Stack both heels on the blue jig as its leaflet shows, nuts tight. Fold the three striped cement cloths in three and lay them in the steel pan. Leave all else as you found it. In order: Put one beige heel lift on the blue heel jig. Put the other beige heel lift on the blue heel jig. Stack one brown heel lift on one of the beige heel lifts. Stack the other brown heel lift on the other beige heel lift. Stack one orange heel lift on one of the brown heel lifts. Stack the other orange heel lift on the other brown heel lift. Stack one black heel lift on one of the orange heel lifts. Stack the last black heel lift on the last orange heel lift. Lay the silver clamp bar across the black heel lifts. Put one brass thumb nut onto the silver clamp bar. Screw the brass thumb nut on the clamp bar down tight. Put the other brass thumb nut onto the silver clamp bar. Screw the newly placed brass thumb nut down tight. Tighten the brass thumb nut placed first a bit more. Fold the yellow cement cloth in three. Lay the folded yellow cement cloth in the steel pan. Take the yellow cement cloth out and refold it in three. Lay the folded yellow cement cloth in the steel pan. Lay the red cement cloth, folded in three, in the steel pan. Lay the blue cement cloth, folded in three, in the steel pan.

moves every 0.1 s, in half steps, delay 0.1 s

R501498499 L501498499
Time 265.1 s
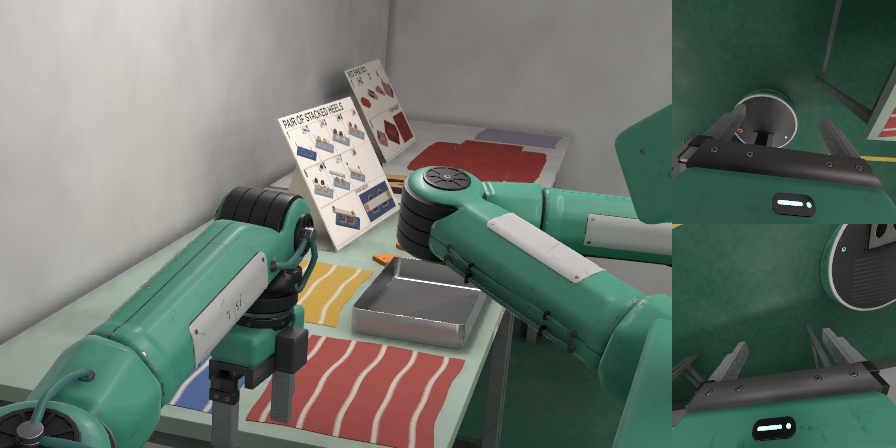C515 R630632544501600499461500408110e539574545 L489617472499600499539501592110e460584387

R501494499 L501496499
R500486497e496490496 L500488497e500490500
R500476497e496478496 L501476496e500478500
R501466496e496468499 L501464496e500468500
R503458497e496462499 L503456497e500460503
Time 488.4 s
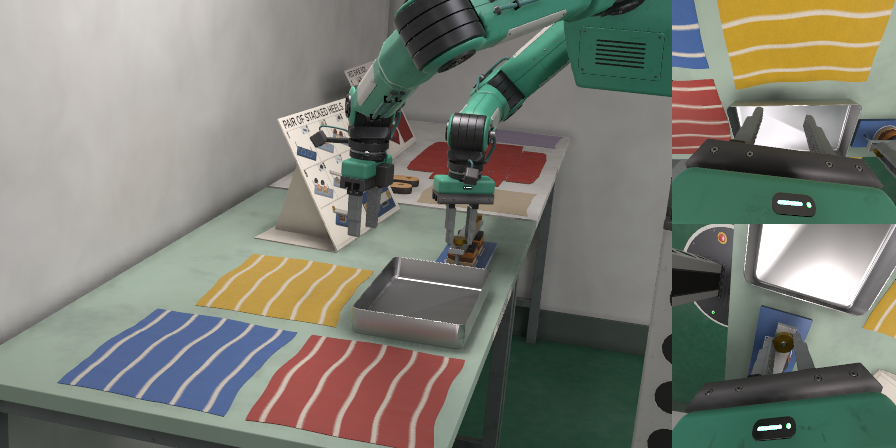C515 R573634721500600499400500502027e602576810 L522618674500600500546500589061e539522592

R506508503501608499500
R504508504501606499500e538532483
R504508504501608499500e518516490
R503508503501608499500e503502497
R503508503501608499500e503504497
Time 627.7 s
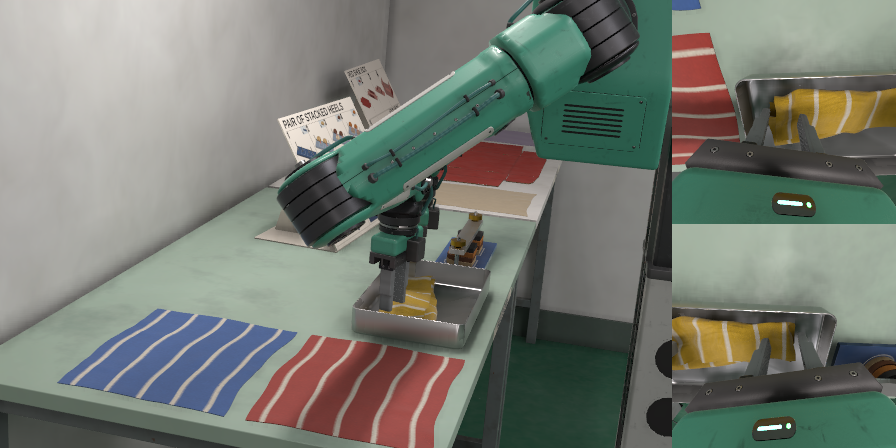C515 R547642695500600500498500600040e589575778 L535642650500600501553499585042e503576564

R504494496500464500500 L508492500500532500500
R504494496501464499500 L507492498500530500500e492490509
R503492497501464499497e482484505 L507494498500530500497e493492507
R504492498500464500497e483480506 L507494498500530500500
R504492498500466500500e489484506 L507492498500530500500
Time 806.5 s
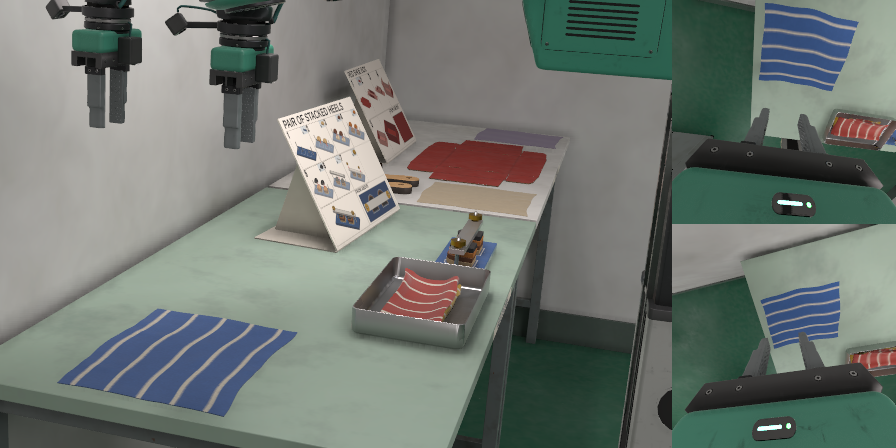C515 R427565599500600500530500595043e504504653 L474565584500600500530500595043e482501492

R504500501 L501500501
R504504501e500508486 L501506501e500512503
R504514501e500516489 L504514501e500522503
R504522501e500524489 L504522501e499528501
R503528503e498530490 L503530503e499534501
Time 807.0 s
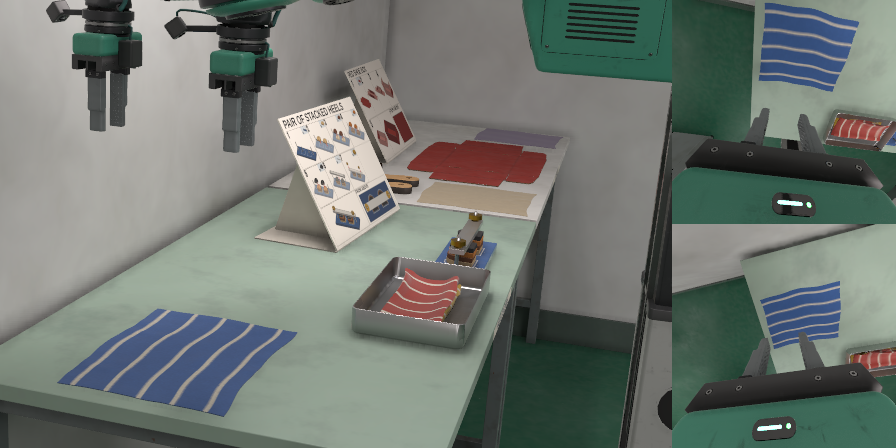C515 R427567598500600500530500595043e504508653 L474567584500600500530500595043e482504492

R504536501e500538489 L501538501e499540501
R506546503e500544489 L503544503e500546503
R504548501e501542487 L503546503e500544503
R503544503e501540487 L504546501e500544503
R503536503e500536489 L503538500e499540501
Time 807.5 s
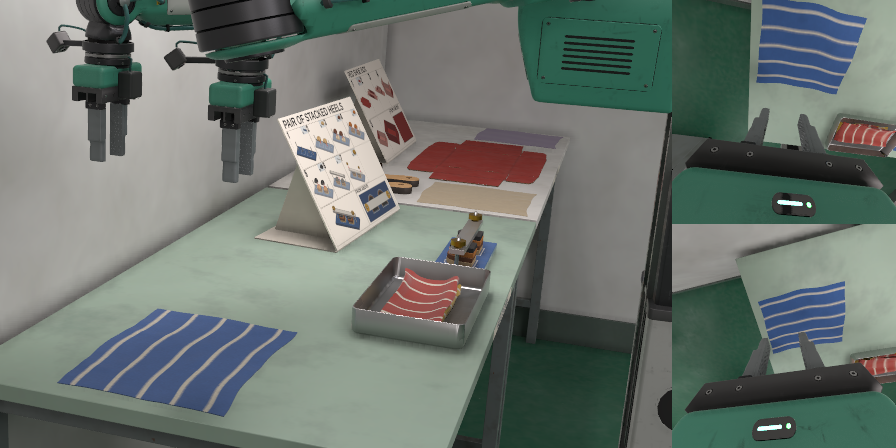C515 R427579598500600500530500595043e504519652 L474579585500600500530500595043e482516493

R506534503e500536492 L503534500e499538501
R506534503e500536492 L503534503e499538501
R504534501e500536489 L503534503e499538501
R503532503e500534489 L501534501e499538501
R504532501e500534489 L503534500e499536501
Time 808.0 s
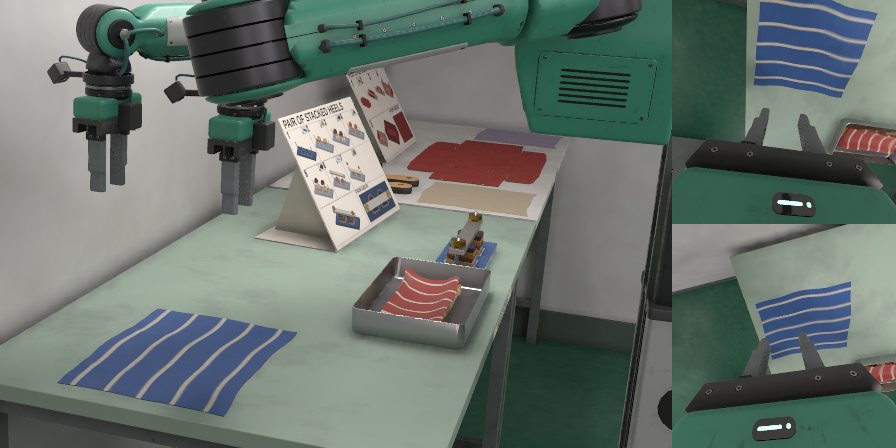C515 R427589598500600500530500595043e504529652 L474589584500600500530500595043e482525493

R504532501e498532490 L504532501e499536501
R504536501e498536490 L503536503e499540501
R503536503e500540492 L501538501e499542501
R503540503e501542490 L501540501e499544501
R504540501e500540489 L501538501e499542501
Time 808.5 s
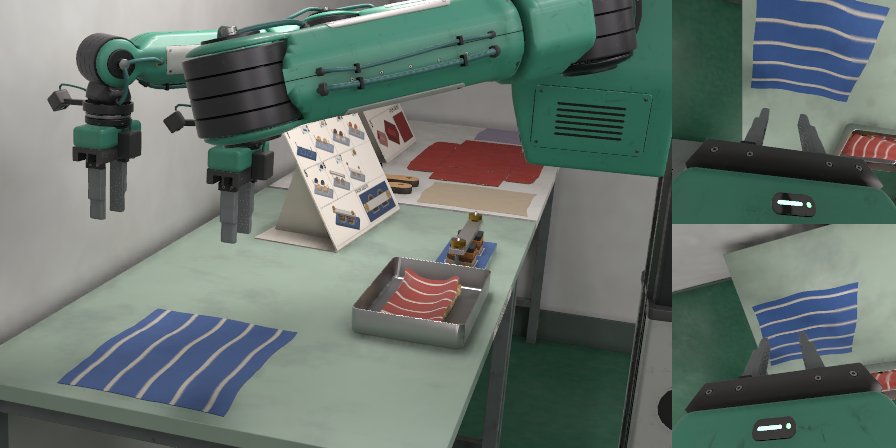C515 R427598598500600500530500595043e504537652 L474598584500600500530500595043e482534493

R504538501e501538490 L504538501e499540501
R504536501e500538492 L504538501e499540501
R504536501e500538492 L504536501e499542501
R503538503e500540492 L501538501e499542501
R503540503e501542490 L501542501e499544501
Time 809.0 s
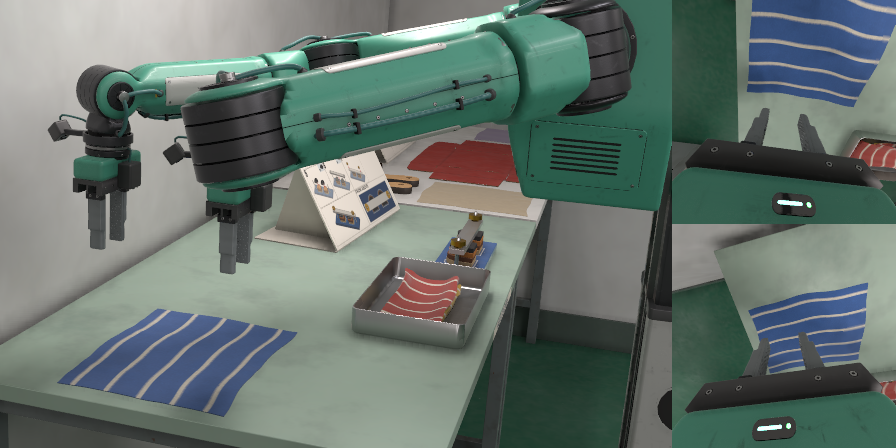C515 R427610598500600500530500595043e504550652 L474610584500600500530500595043e482547492

R504538501e501542490 L501540501e500544503
R504536501e500538492 L504536501e499540501
R504540501e500540492 L504540501e499542501
R503538503e500542492 L501540501e499544501
R504540501e500544492 L501542501e500546503
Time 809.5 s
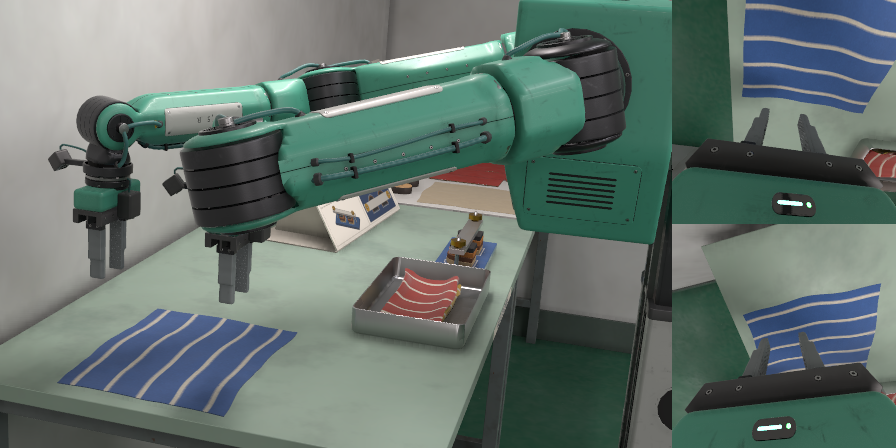C515 R427622599500600500530500595043e504562652 L474622584500600500530500595043e482558492

R504540501e500540492 L501540501e499544501
R504540501e501540490 L504540501e500542503
R503534503e501536490 L504534501e499538501
R504532501e500534492 L501532501e499536501
R503532503e500536492 L501534501e499538501
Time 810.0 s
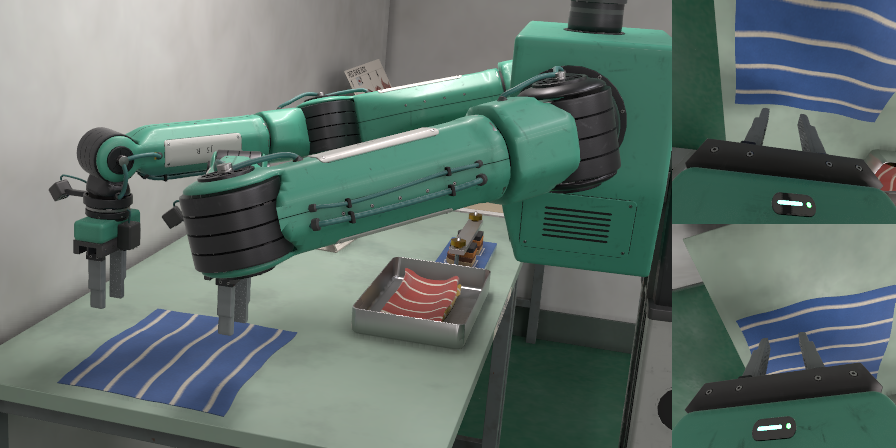C515 R427632598500600500530500595043e504570652 L474631584500600500530500595043e482567493

R503532503e500536492 L501534501e499538501
R504526501e498532493 L501526501e499534501
R504518501e498524493 L501516501e499526501
R504508501e498514493 L504508501e499516501
hold
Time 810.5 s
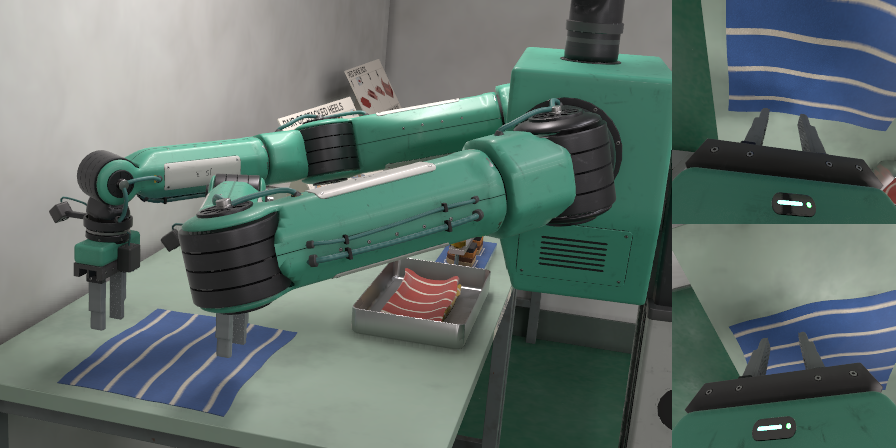C515 R427639599500600500530500595043e504579653 L474639584500600500530500595043e482575492

hold
hold
hold
R502520504 L502520504
R500540506 L502538504
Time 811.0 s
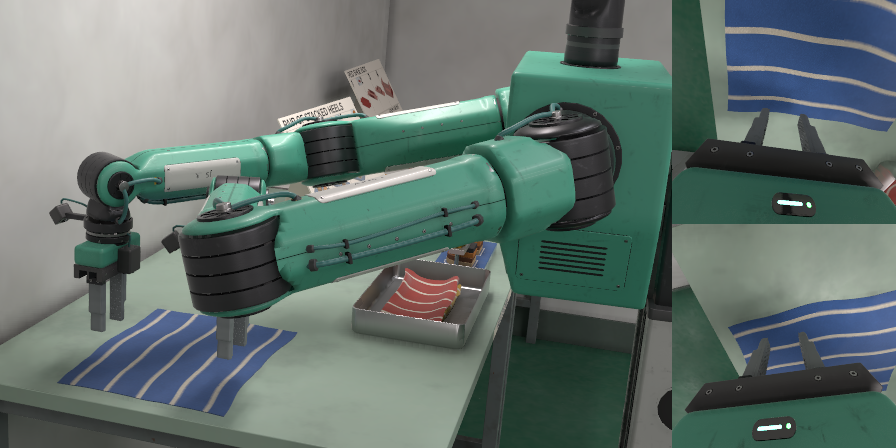C515 R427641599500600500530500595043e504580652 L474641585500600500530500595043e482577493

R502552507 L502548504
R500548506 L500546503
R502534504 L503534503
R503516503 L501516501
R503506503 L501506501
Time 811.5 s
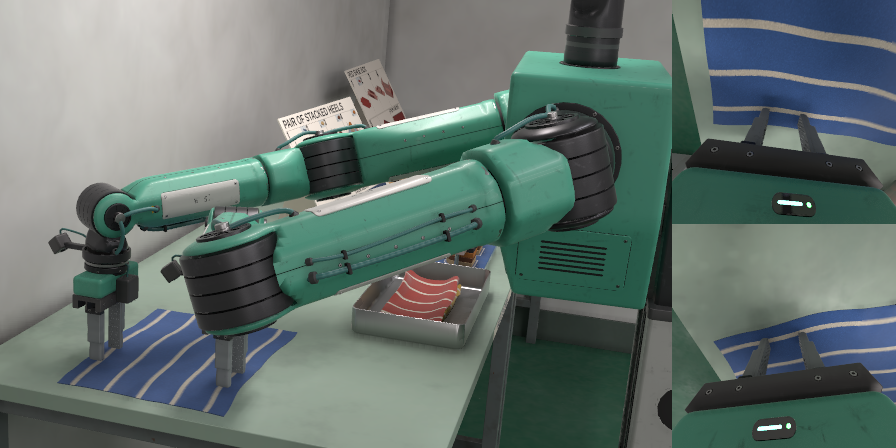C515 R426652599500600500530500595043e505584650 L474651585500600500530500595043e482581494

R503504503 L501504501
L501502501
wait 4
R502498504
R503498506
hold
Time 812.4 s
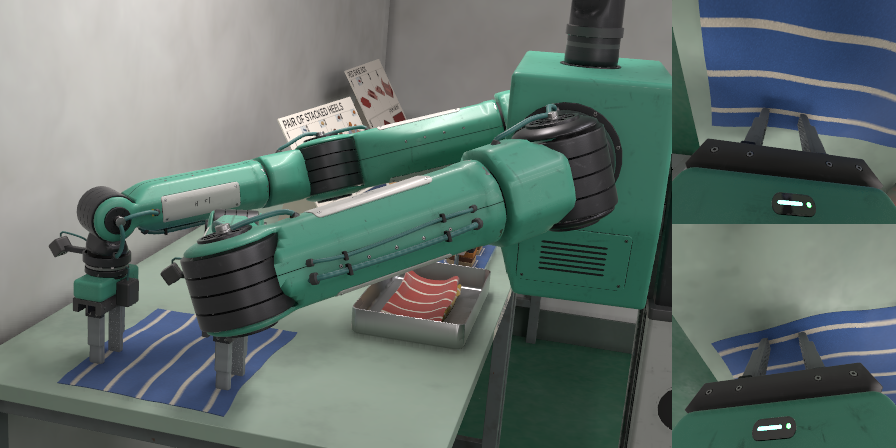C515 R426653600500600500530500595043e505585649 L474652585500600500530500595043e482582494

hold
hold
R503500500
hold
R504502501
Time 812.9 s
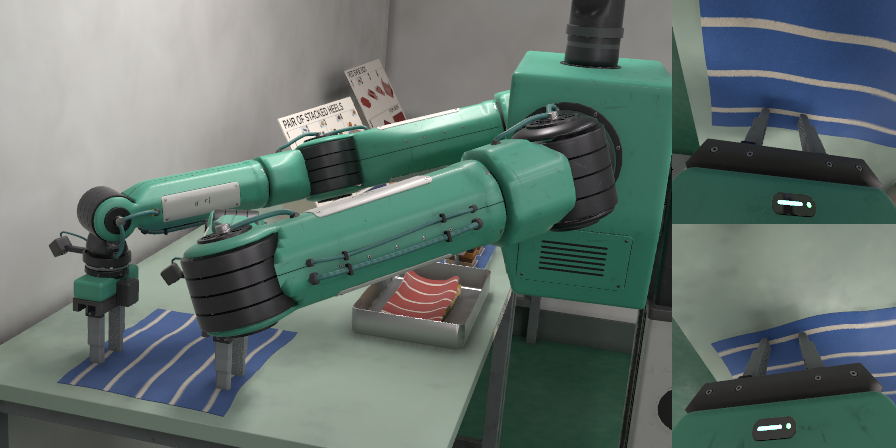C515 R426653600500600500530500595043e505585649 L474652585500600500530500595043e482582494

hold
hold
R503502503500500500493 L501502501500500500493
hold
hold
hold
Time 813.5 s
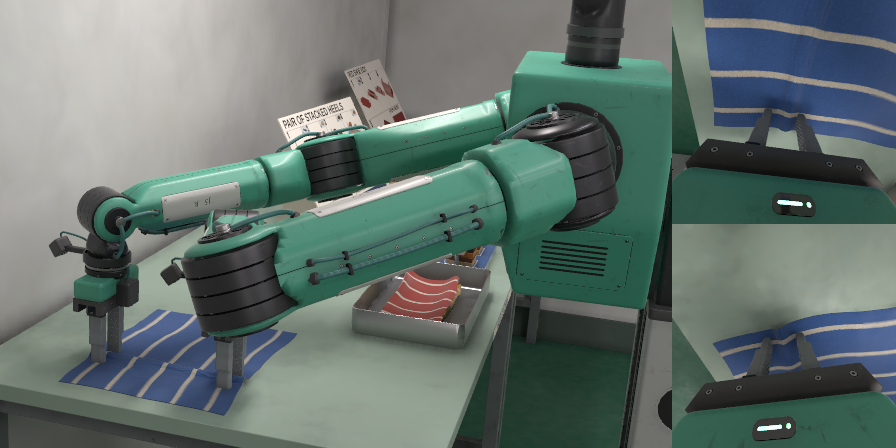C515 R426653600500600500530500595036e505585649 L473652585500600500530500595036e482582494

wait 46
R503500500500500500493 L501500501500500500493
hold
hold
L504500501
hold
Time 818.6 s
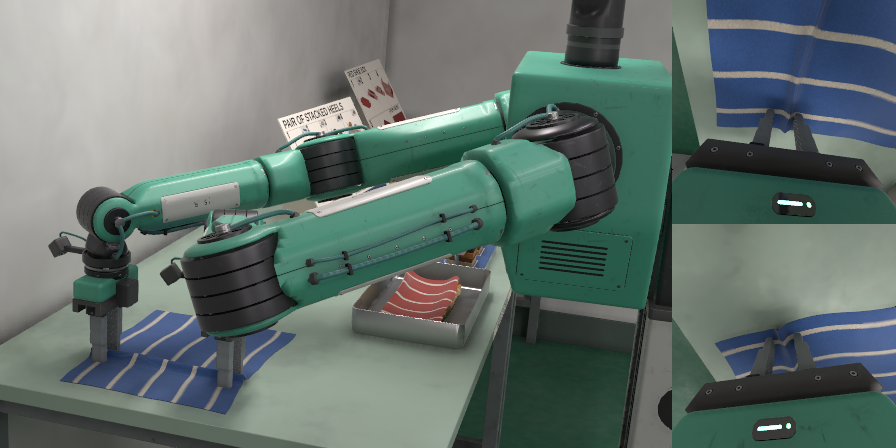C515 R426653600500600501530499595029e505585649 L473652585500600500530500595029e482582494

L503500500500500500497
L501500501500500500496
hold
L501500501500500500503
hold
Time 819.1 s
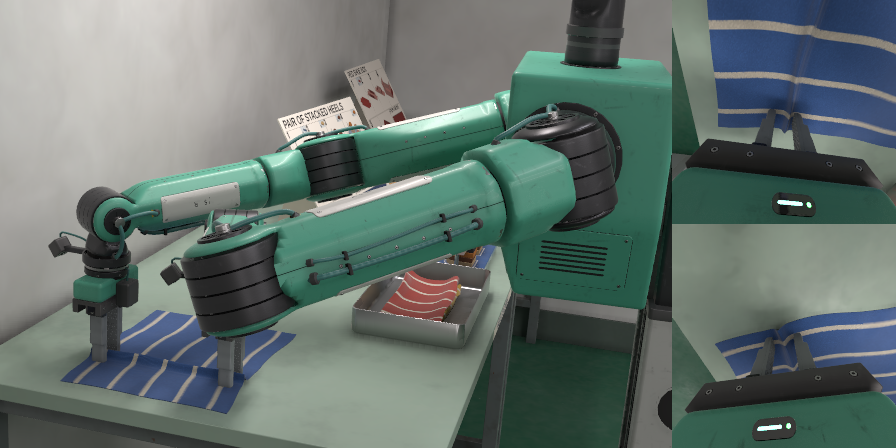C515 R426653600500600501530499595029e505585649 L473652585500600500530500595028e482582494

hold
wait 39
R503500503499500499493 L503500500500500500493
hold
R504500501499500501497
hold
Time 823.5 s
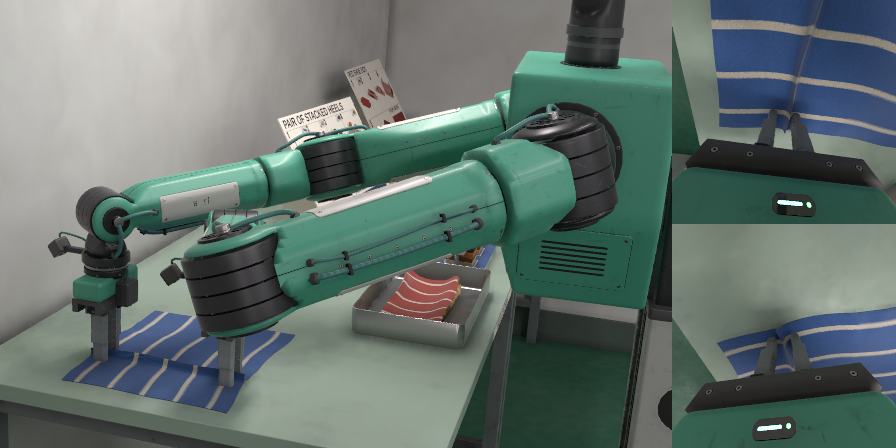C515 R426653600500600500530500595019e505585649 L473652585500600500530500595022e482582494

R503500503500500500495 L503500503500500500493
hold
hold
hold
R503500503500500500494 L501500501500500500495
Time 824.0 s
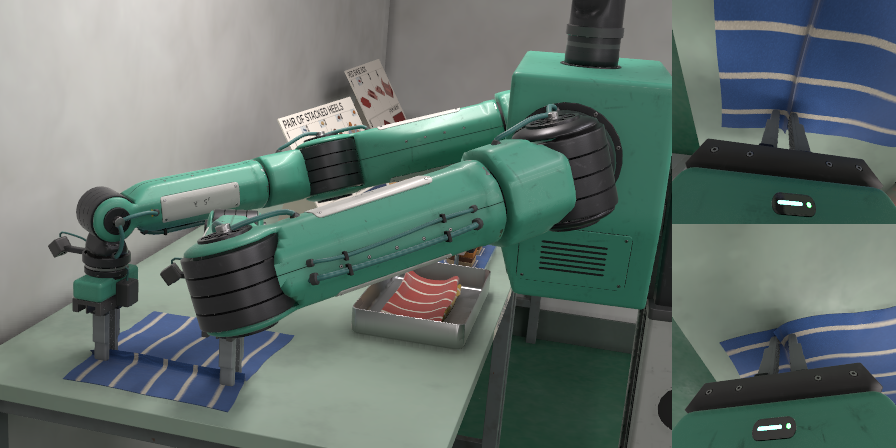C515 R426653600500600500530500595014e505585649 L474652585500600500530500595015e482582494

hold
L503500500500500500497
hold
R504500501499500501495 L501500501499500501495
hold
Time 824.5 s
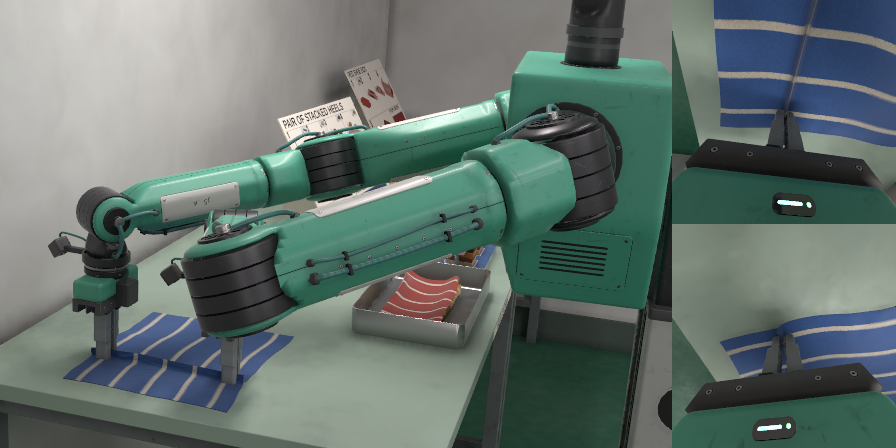C515 R426653600500600500530500595002e505585649 L474652585500600500530500595003e482582494

R503500503500500500500
hold
hold
hold
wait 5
R503494503e500494492 L503494500e500494500
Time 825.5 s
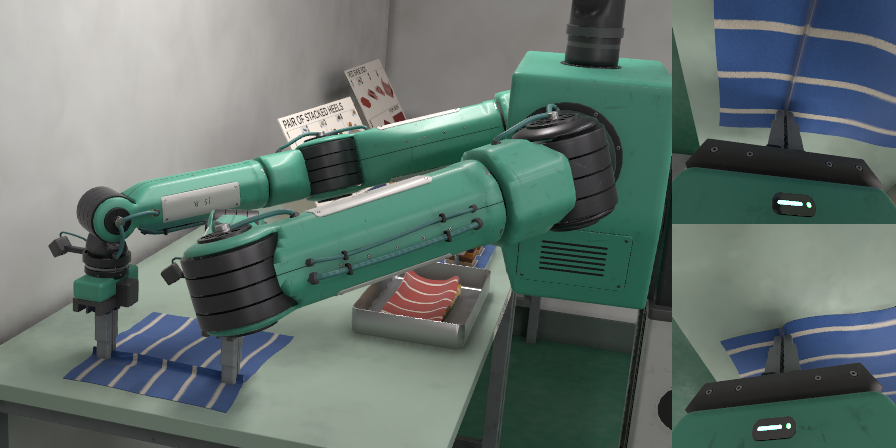C515 R426653600500600500530500595002e505585649 L474652585500600500530500595003e482582494

R503484503e500484492 L503484500e500484500
R504472501e500474492 L501474501e500474500
R504464501e501466490 L503466503e500468500
R504458501e501460490 L503458503e500462500
R504452501e500456492 L501452501e500458500
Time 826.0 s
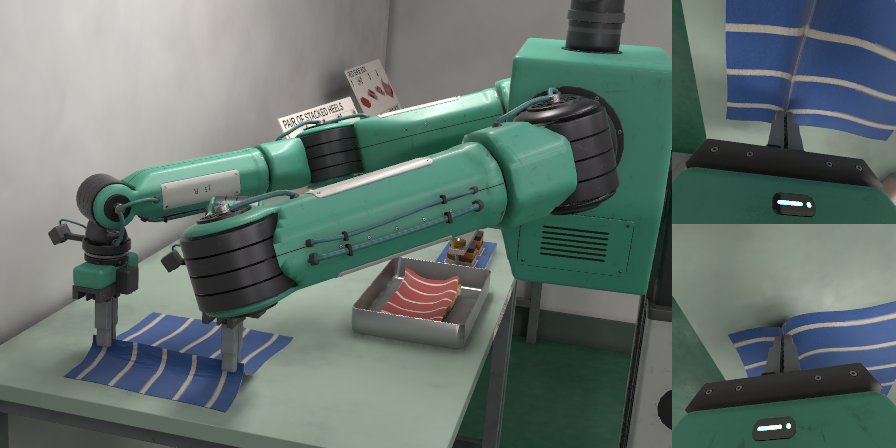C515 R426647600500600500530500595002e505580649 L474646585500600500530500595003e482577494

R504444501e500452494 L501444501e499454499
R503446503e498452493 L503448500e500454500
R504450501e500454492 L503452500e500456500
R504454501e501456490 L501456501e500458500
R503452503e501454490 L501452501e500456500
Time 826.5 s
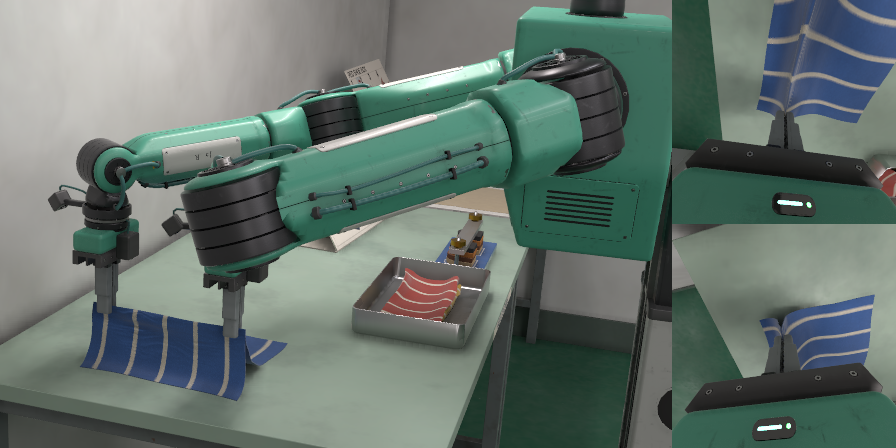C515 R426632600500600500530500595002e505565650 L473631585500600500530500595003e482562494

R504454501e500454489 L503452503e500456500
R504454501e500454489 L503454503e500456500
R504452501e501454490 L504454501e500454500
R504452501e500454492 L503454500e500454500
R504454501e498456490 L501454501e500458500
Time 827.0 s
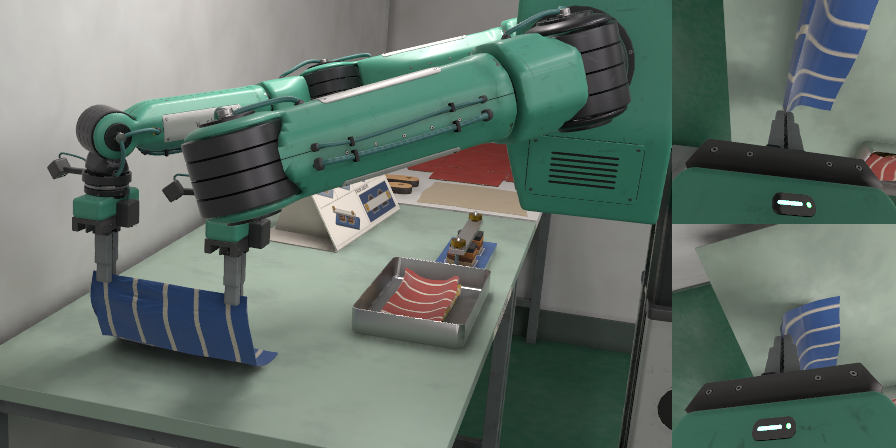C515 R426620600500600500530500595002e505553650 L474619585500600500530500595003e482550494

R503458503e500458489 L501458501e500462500
R503458503e500458489 L501460501e500460500
R504456501e501458490 L503456503e500460500
R504456501e501458490 L503456503e500460500
R504454501e500456489 L504456501e500458500
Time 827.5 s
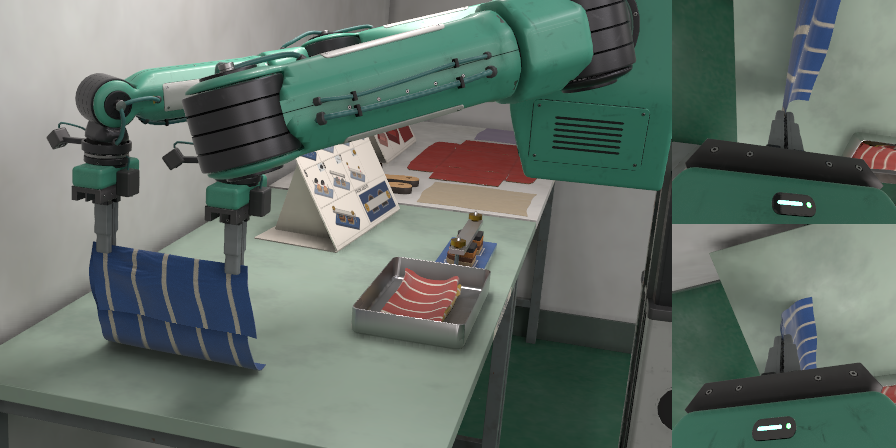C515 R426609600500600500530500595002e505542650 L473608585500600500530500595003e482539494

R504456501e500456489 L503458500e500458500
R504456501e500456489 L501456501e500458500
R503456503e501456490 L501456501e500460500
R503458503e500458489 L503458503e500460500
R506458503e501460490 L504460501e500462500
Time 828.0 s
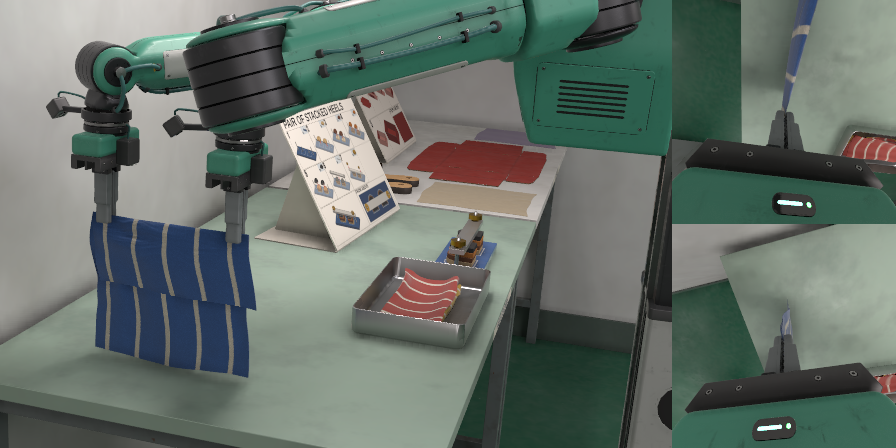C515 R426599600500600500530500595002e505533650 L473598585500600500530500595003e482530494

R506456503e501458490 L504456501e500460500
R504454501e500454489 L503454503e500458500
R504456501e500456489 L503458503e499460501
R504456501e500458489 L501458501e500460500
R503456503e500458489 L501458501e500460500
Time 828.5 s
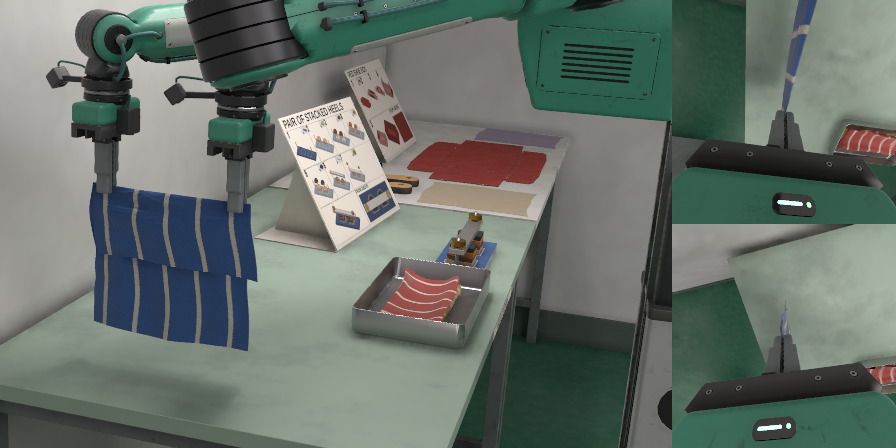C515 R426587600500600500530500595002e505520650 L473586585500600500530500595003e482517494

R506460503e500460489 L504460501e500462500
R506464503e501460487 L504464501e501464501
R504468501e502462483 L503468503e501464501
R504476501e501472484 L503478503e500474503
R504486501e501486487 L503488500e500488500
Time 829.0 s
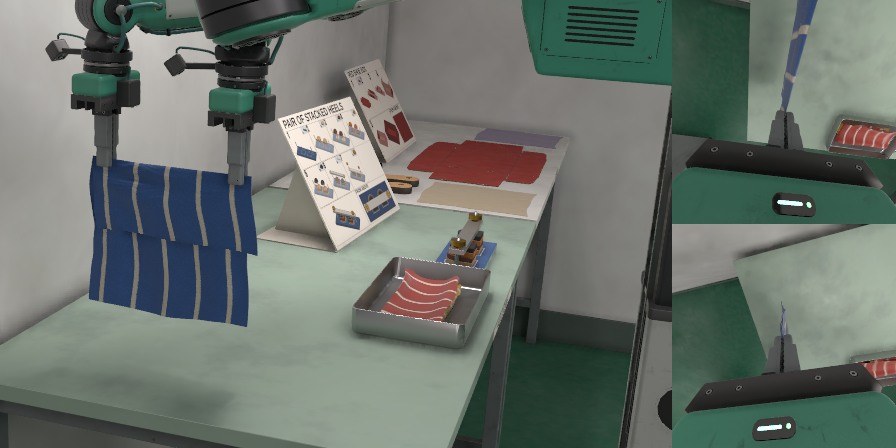C515 R426579600500600500530500595002e505512649 L473578585500600500530500595003e482508494

hold
hold
L503496503
hold
hold
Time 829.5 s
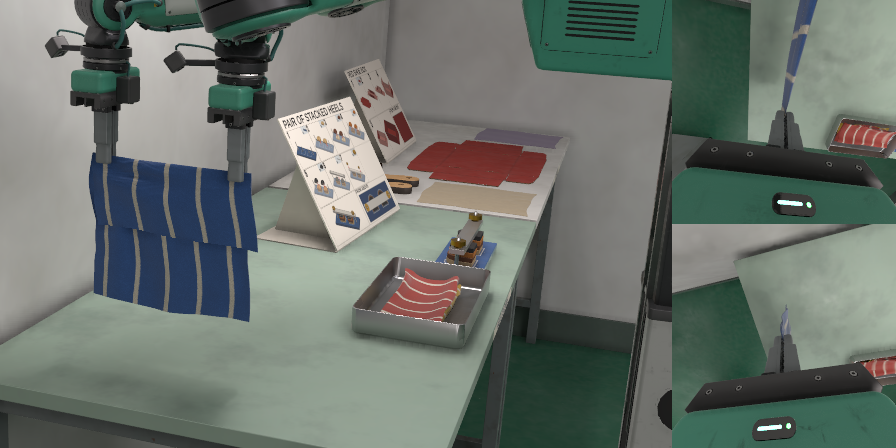C515 R426578600500600500530500595002e505510649 L473577585500600500530500595003e482507494

hold
hold
R517496516500504500500 L512498508501504499500
R532496533500510500500 L522498515501510499500
R548496554500518503500 L533498523500518500500
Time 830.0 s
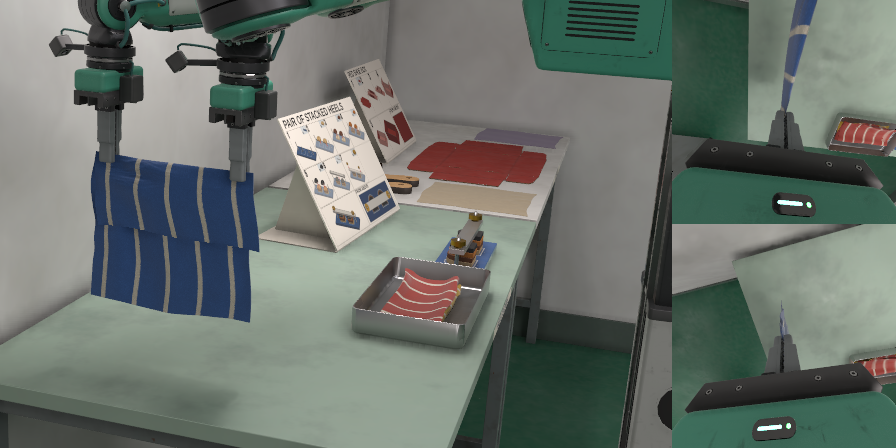C515 R429578603500600500533500594002e506512657 L475577586501600500533500594003e482507495

R560494568501522501500 L540498530499522501500
R566494573500524500500 L545498531500524500500
R566496570500524500500 L545498528499524499500
R564496566501524501500 L543498527499524499500
R564496566503526500500 L543498527500524500500
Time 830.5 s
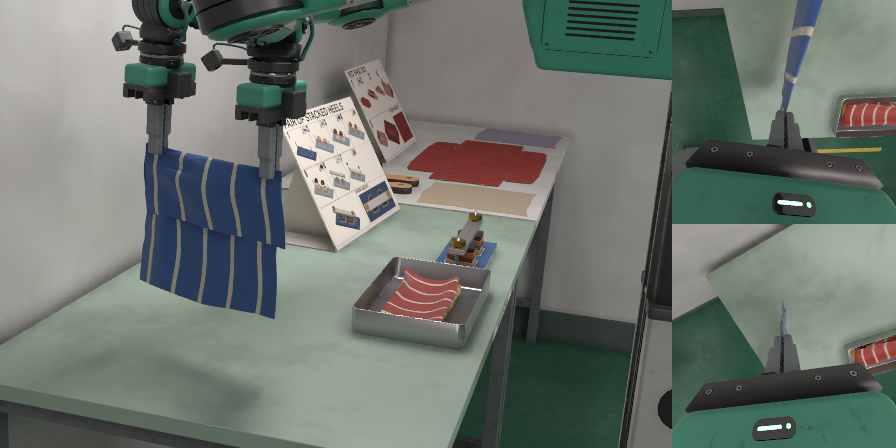C515 R443578619497600501550501586002e512517681 L485577593500600499551500586003e480508501

R567498569501526499500 L542500529500526500500
R568498567500524500500 L540500530499526499500
R571500567501524501500 L539500534499524499500
R573500566503526500500 L538500536500524500500
R570500563503526500500 L536502534500524500500
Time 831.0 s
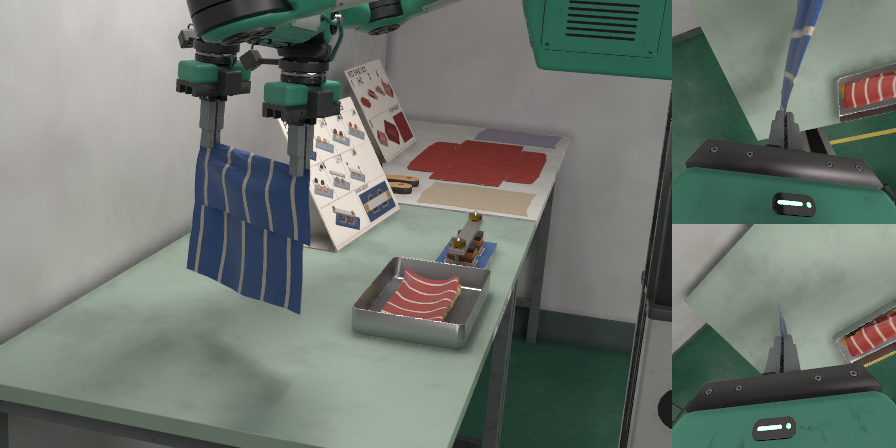C515 R463578638496600503571500571002e527521707 L496578602501600499571501571003e477510513

R570502563503524500500 L536502532499524499500
R570502563503524500500 L536502532499524499500
R572502563503524500500 L536500534500524500500
R572502560503524500500 L536500534500524500500
R574502559503526500500 L535502536500526500500
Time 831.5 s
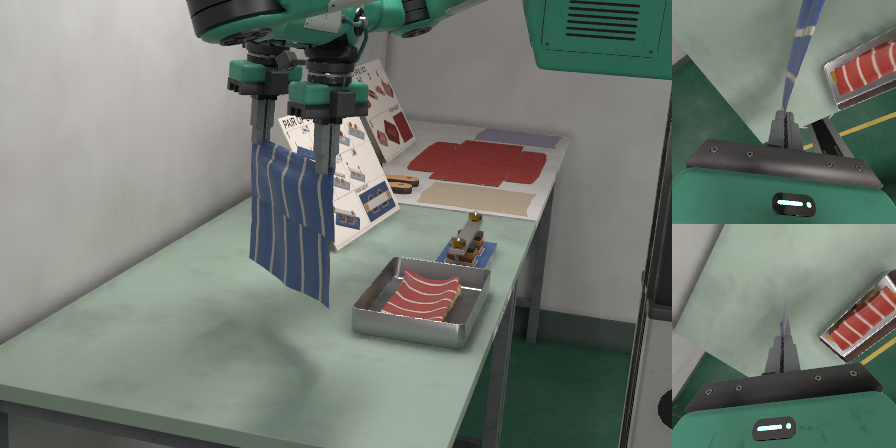C515 R479578653496600506583500555002e539522721 L504578611501600498583501555003e476511523

R574504556503526500500 L532504536500526500500
R574504556503524500500 L531504537499524499500
R575504555503524500500 L532504539499524499500
R576506553503524500500 L532504539500524500500
R575506552503524500500 L532504539500524500500
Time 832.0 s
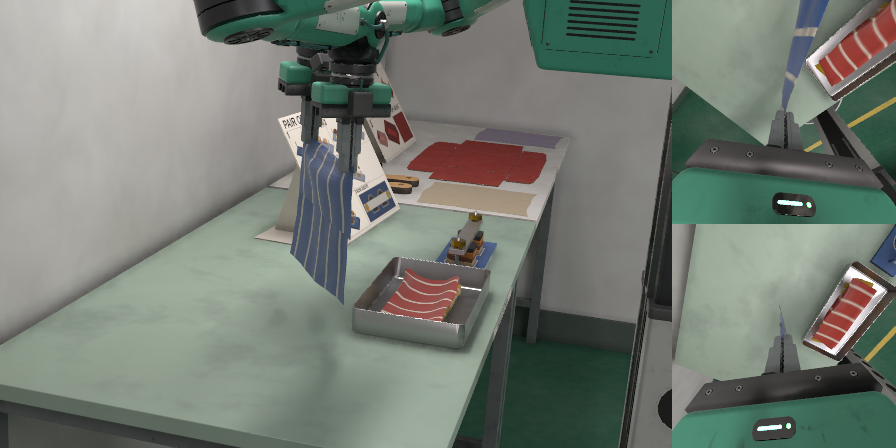C515 R499580669497600508594500535002e558521735 L512580621501600496594500535003e476512537

R574504553503524500500 L532504539500524500500
R572504549503524500500 L529504536500524500500
R569506543504522498500 L528506537500522500500
R565506539504520498500 L526506536500520500500
R562508537503520500500 L526508536500520500500
